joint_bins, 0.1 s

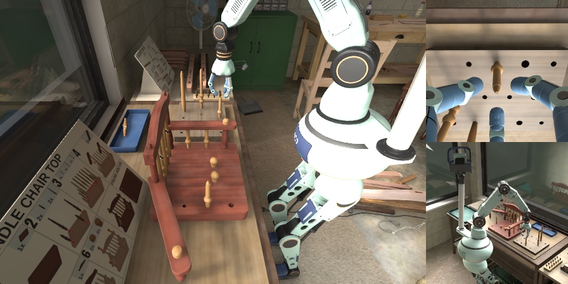R joints 35 27 114 6 34 -100, 361 -258 168, 0 0 -100, 50 87 0, 36, tips 0 -26 147, 23 13 147, -23 13 147. Torso joints 301. Base. Camera 439 707 633, -3 -79 -61, -100 3 1

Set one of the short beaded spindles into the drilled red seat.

127 134 126 129 124 128 49 128 130 128 126 127 128 130 127 128 128 128 128 128
